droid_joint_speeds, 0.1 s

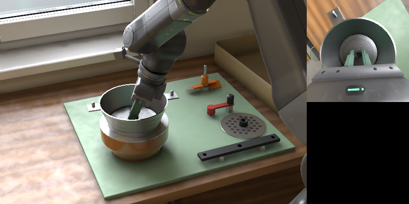R joints 3 45 88 23 33 124, 599 -46 895, 30 20 -93, 58 -82 1, 23. Torso joints 477. Camera -139 662 1571, 58 -62 -53, -73 -68 -1

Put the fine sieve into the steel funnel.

[0.01, 0.01, -0.03, 0.06, 0.04, -0.05, 0.70, -0.001]
